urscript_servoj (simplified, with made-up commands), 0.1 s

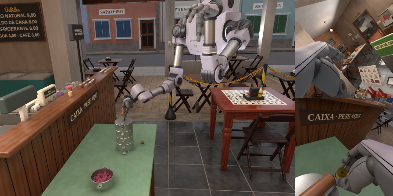R joints 6 -1 78 -41 -83 116, 449 -381 1024, 26 -8 -96, -27 -96 0, 17, tips 15 31 124, 22 64 125, 5 62 125, -12 42 56, -28 40 51. L joints 52 3 126 0 -106 0, 566 291 1588, 57 5 -82, -82 -2 -57, 96, tips 15 12 123, 26 -105 124, 5 -106 125, -16 -106 122, -40 -102 103. Torso joints 748. Base. Camera 1230 826 1601, -60 -73 -31, -77 64 -3
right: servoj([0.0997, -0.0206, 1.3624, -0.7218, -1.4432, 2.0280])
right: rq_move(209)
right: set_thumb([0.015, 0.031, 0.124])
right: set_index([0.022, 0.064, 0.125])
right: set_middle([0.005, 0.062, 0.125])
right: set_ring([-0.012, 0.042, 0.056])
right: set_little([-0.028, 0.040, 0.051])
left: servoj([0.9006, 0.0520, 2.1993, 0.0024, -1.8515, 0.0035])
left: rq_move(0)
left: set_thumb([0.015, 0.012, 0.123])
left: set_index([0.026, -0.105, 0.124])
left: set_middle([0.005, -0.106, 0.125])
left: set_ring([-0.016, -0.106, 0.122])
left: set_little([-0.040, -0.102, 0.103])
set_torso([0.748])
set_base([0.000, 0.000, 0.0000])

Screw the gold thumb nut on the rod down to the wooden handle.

right: servoj([0.0386, 0.0040, 1.4394, -0.6865, -1.3240, 1.8581])
right: rq_move(244)
right: set_thumb([0.014, 0.031, 0.124])
right: set_index([0.022, 0.064, 0.126])
right: set_middle([0.005, 0.063, 0.125])
right: set_little([-0.027, 0.040, 0.051])
left: servoj([0.9018, 0.0514, 2.1980, 0.0017, -1.8517, 0.0026])
set_base([0.000, 0.000, 0.0001])
